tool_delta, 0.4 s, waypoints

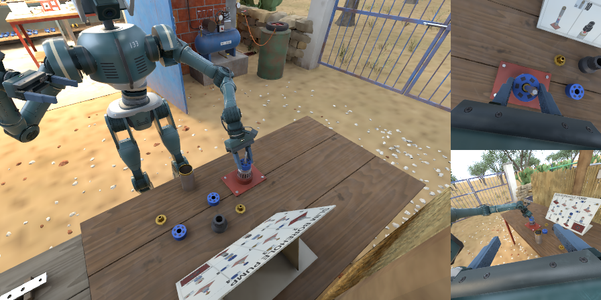R -509 301 592, 97 25 3, 5 -6 -100, 110. L 78 623 578, 27 88 -39, -81 -1 -59, 49. Base. Camera 725, 0 69 73, 100 1 0

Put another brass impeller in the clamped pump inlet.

R500500500 L501500499500500500515
